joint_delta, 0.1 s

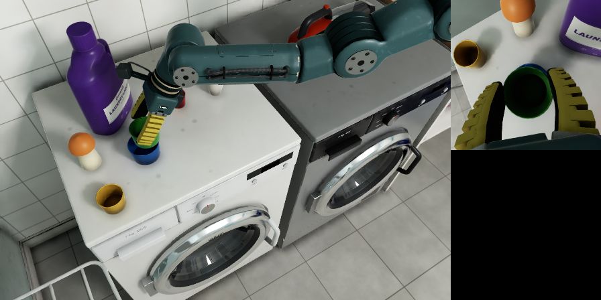R joints -65 3 48 42 7 -61 167, 271 496 99, 12 52 -85, 97 -23 0, 58. Torso joints 634. Base. Camera -276 578 734, 51 -28 -81, -50 -87 -1

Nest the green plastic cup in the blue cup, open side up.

R497549454460500539499497 B500500500
